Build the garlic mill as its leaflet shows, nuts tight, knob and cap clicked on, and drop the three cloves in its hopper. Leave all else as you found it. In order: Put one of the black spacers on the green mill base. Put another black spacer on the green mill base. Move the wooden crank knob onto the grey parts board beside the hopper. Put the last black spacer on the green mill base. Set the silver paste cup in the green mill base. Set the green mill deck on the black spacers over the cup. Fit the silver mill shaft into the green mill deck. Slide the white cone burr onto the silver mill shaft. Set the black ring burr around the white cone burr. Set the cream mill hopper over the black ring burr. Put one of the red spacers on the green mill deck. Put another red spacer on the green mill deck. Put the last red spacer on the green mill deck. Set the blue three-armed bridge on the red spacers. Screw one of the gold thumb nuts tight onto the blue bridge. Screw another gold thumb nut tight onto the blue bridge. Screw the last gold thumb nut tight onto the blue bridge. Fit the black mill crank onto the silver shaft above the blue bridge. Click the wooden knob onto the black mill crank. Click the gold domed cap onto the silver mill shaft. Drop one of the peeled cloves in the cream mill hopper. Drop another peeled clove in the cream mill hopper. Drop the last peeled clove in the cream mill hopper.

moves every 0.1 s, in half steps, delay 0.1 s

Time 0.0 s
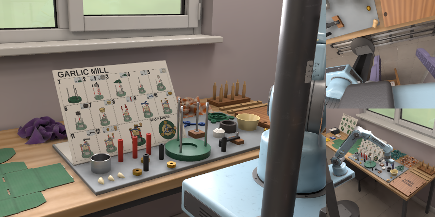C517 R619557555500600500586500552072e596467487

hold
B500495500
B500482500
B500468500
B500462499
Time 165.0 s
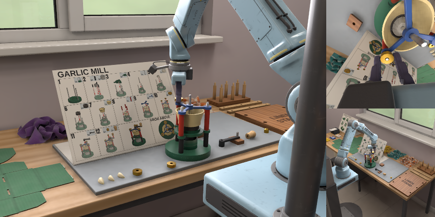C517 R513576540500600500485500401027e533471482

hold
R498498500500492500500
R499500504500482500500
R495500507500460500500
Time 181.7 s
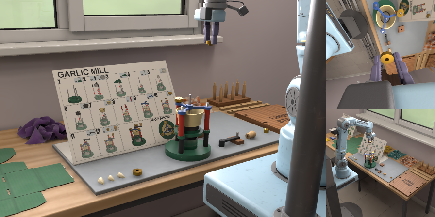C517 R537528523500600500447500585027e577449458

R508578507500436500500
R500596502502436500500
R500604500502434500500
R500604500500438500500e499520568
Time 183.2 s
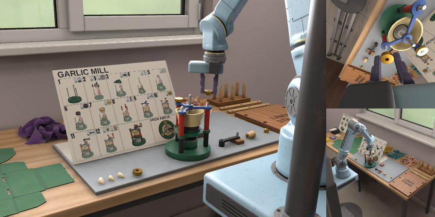C517 R539567524500600500401500516027e575456482

R498528498
R498532500
R500524500
R500518500
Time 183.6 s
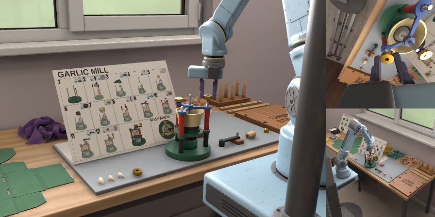C517 R538571524500600500401500517027e574458485

R500514500
hold
hold
hold
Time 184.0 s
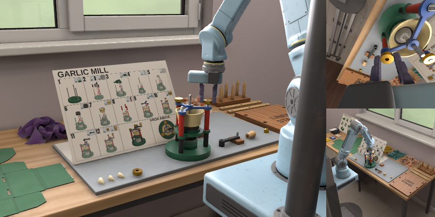C517 R538574524500600500401500516027e573459487

R500504500
R500506500
R500508500
R500506498500508500500
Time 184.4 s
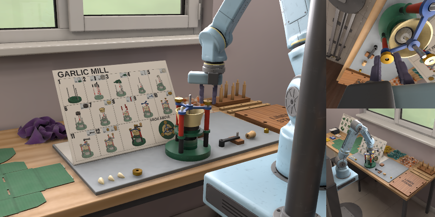C517 R538575524500600500401500517027e573460488

R497504495500546500500
R496504491500588500500
R492504490500608500500
R490504490500612500500
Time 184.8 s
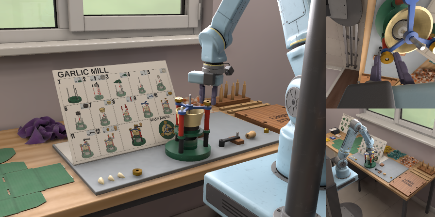C517 R538575523500600500418500557027e570459486

R488504492498614500500
R487504495498614500500
R487506499500612500500
R488506501500614498500
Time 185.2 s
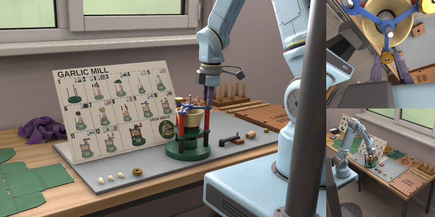C517 R535575522499600500488499599027e563458482

R486506503498614500500
R489506505498614500500
R490506508498612500500
R492506510498616500500
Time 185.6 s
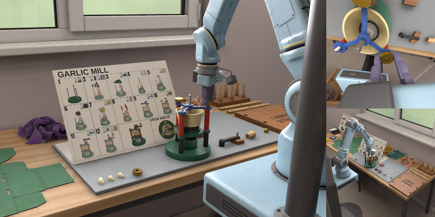C517 R533575523500600501566500575027e556459479

R494506511500612500500
R496506511500612500500
R501506512498614500500
R503506512498616500500e457514489
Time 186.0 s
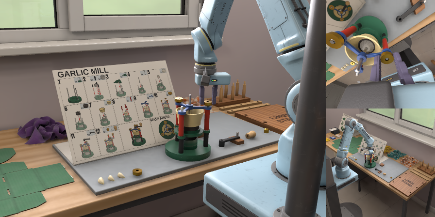C517 R532575525500600501600500501027e549461477

R505506511500614500500
R506506511500612500500
R510506508500614500500
R511506506500614500500
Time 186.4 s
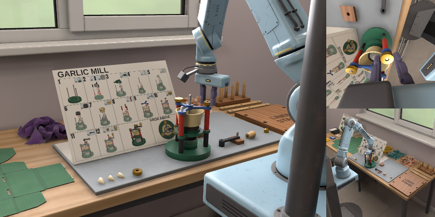C517 R533575528500600500567500426027e540463474

R513506503500612500500
R513506501500614500500
R514504499500614500500
R512506497502608500510
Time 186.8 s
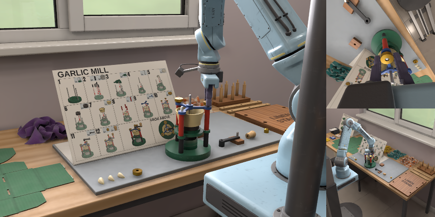C517 R535576528500600500490500401027e532467471

R508504498502568500509
R502502498500524500500
R502500500
R500500500500498500500
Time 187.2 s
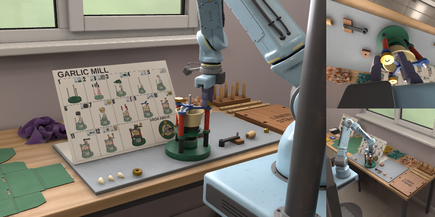C517 R537576528500600500451500413036e526470468

R499498504500488500500
R500496508500474500500
R493498508500440500500
R489500505500408500500
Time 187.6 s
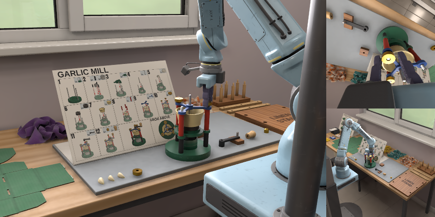C517 R537576529500600500464500407036e527469469

R484500500500392500500
R483500498500390500500
R485500495500388500500
R486500493500390500500
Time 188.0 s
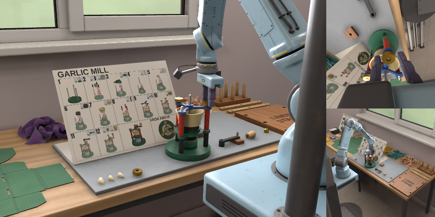C517 R533576529500600500543500409036e535465473

R487500488500392500500
R491500486500390500500
R495500485500392500500
R497500484500390500500
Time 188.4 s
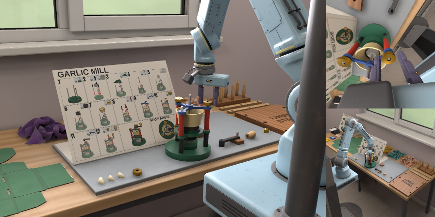C517 R531576526500600501595500469036e543462475

R500500484500390500500
R504500483500390500500
R507498484500390500500
R510500488500392500500
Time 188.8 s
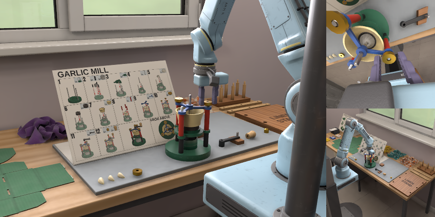C517 R531576523499600500587500549036e551460478

R512500491500390500500e526494507
R513500493500392500500e526496507
R513500493500390500500
R518500498500392500500
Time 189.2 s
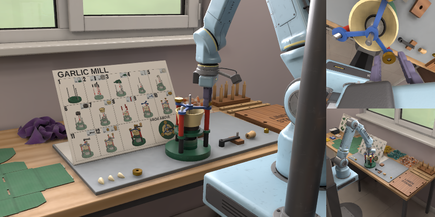C517 R534576521500600500522500597036e558459479

R516500500500392500500
R515500505500390500500
R514500507500390500500
R512500510500392500500
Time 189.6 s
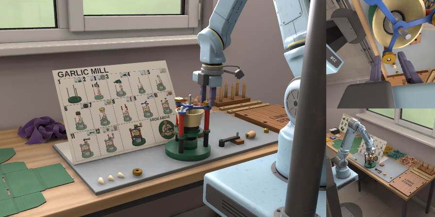C517 R537576521500600500443500582036e565459483

R509500512500392502500
R507500515500396502500
R501500512500426500500
R495500507500458500487
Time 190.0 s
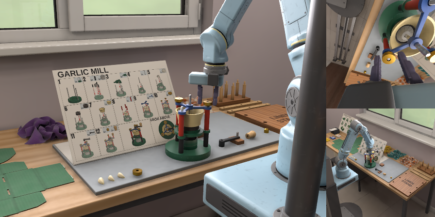C517 R539576524500600500402500520036e572460487

R495500503500482500500
hold
hold
hold
R498500500500500500493
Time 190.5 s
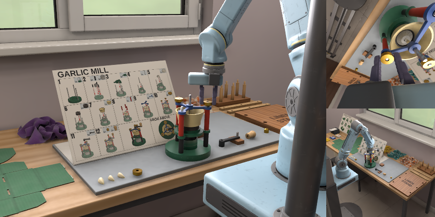C517 R539576524500600500400500507027e573460489

R498500500500500500504
hold
hold
hold
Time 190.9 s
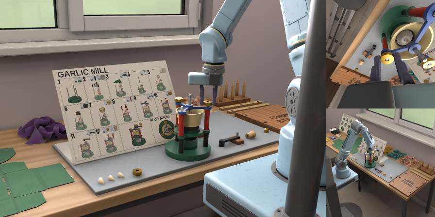C517 R538576525500600500400500507027e573460489

hold
R497500495500548500500
R496502491500596500500
R494502489500616500500
R490502490500616500500
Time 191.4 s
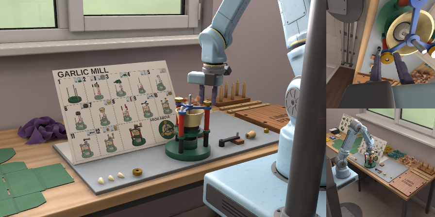C517 R538576523500600500414500550027e571460487

R488502492500614500500
R489502494500616500500
R487502497498618500500
R488502501498614500500
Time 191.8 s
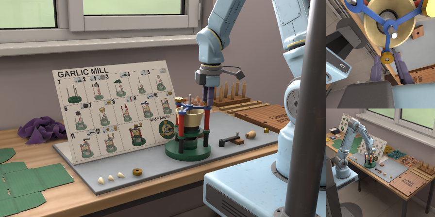C517 R536576522500600500481500598027e564459483

R488502503500616500500e457502483
R489502505500614500500
R489502506500614500500
R492502510498614500500
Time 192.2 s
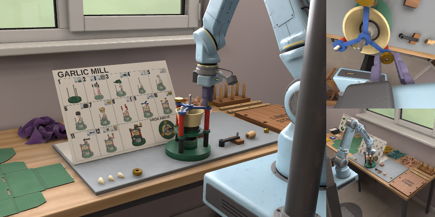C517 R533576523499600501563500578027e556459479

R494502511498614500500
R496502511500614500500
R501502512500614500500
R503502512498614500500
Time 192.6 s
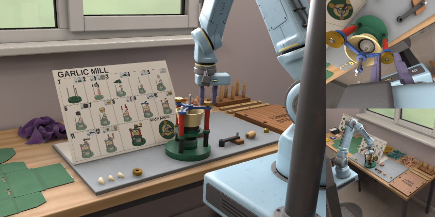C517 R532576525500600501600500504027e548461477

R505502511498612500500
R506502509500614500500
R510502508500612500500
R511502506500612500500
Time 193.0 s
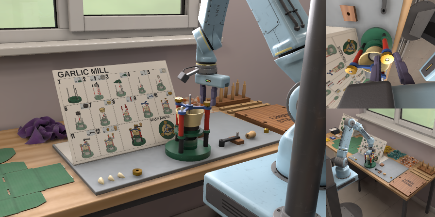C517 R533576528500600501568500427027e541463474

R511502504500614500500
R513502501500614500500
R512502499500616500500e451526480
R512502497500608500510e451526480
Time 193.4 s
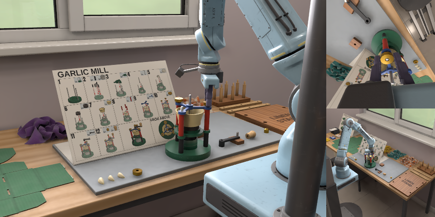C517 R536576528500600500490500400027e532467471

R507502496500568500509
hold
R500500498500502500500
R500500500500498500500
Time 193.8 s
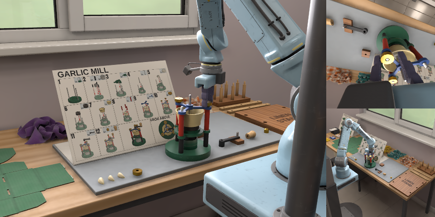C517 R537576528500600500451500413036e526470468

R501500504500488500500
R499500506500472500500
R493500508500438500500
R489500505500406500500
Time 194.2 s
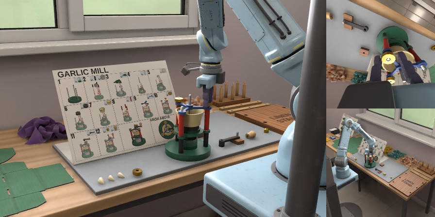C517 R536576529500600500465500406036e527470469

R486500501500394500500
R483500498500392500500
R483500496500392500500
R486500493500390500500
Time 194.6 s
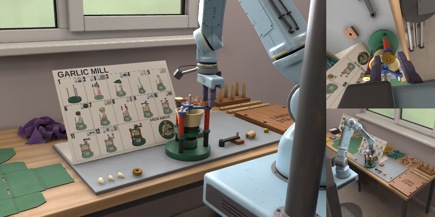C517 R533576529500600500543500410036e535466473

R489500488500392500500
R491500486500392500500
R493500485500390500500
R497500484500392500500
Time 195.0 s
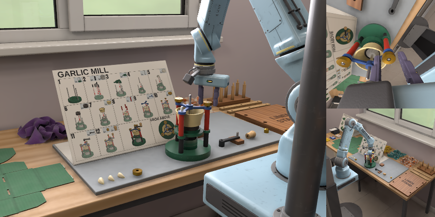C517 R531576526500600500595501469036e543462476

R500500484500390500500
R504500483500390500500
R507498484500390500500
R509500486500392500500
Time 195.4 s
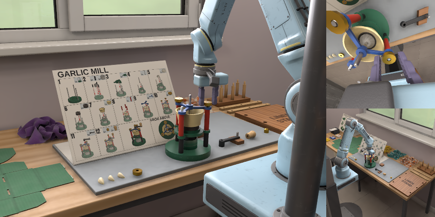C517 R531576523499600500587500549036e551460478

R512500489500390500500
R515500493500390500500
R515500495500394500500
R516500498500390500500
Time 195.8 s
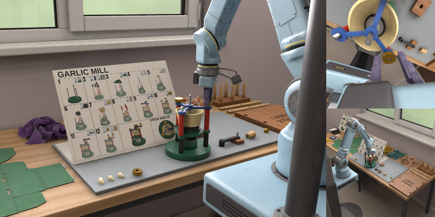C517 R534576521500600500523500597036e558459480

R517500502500390500500e529498512
R515500505500392502500e527500512
R512500508500392502500
R512500510500392500500
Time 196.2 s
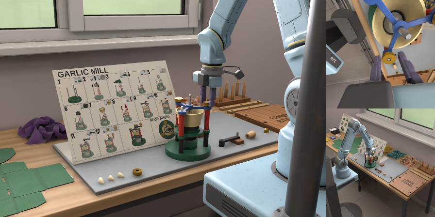C517 R537576521500600500444500583036e565459483

R511500512500390500500
R507500515500396500500
R501500512500428500500
R495500507500458500487
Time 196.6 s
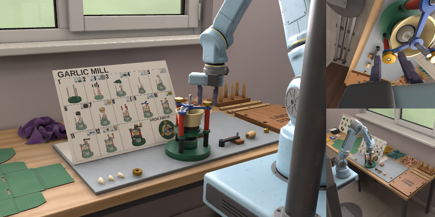C517 R539576524500600500402500520036e572460488

R494500501500482500500
R498500500
hold
R500500500500500500496
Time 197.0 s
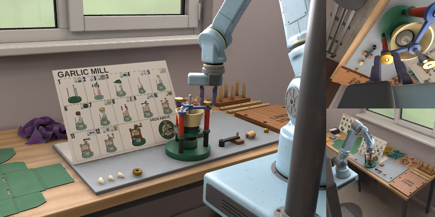C517 R538576525500600500400500508026e573460489

hold
hold
R499500494500548500500
R498500490500596500500
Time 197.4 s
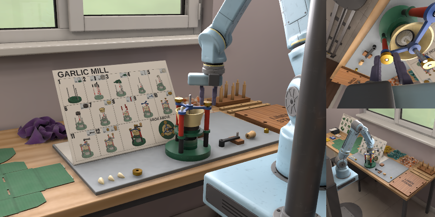C517 R538576524500600500401500512025e573460489

R494500489500612500500
R492500490500614500500
R490502492500616500500
R489502494500616500500
